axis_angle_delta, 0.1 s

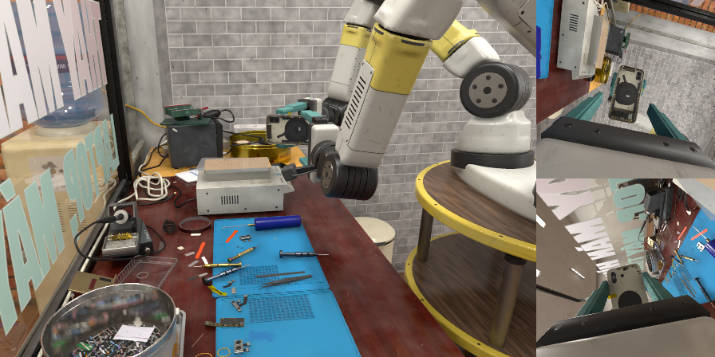R 547 -262 1002, 72 70 0, 0 0 -100, 70. L 510 -172 999, 3 -100 0, 0 0 100, 95. Camera 718 689 1221, -13 -93 -34, -99 14 -1

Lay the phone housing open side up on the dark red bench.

right position: 0.0 0.0 -0.1; rotation: -0.93 0.23 0.27 0.1; gripper: 6.5
left position: 0.0 -0.3 0.0; rotation: 0.69 -0.26 0.68 0.2
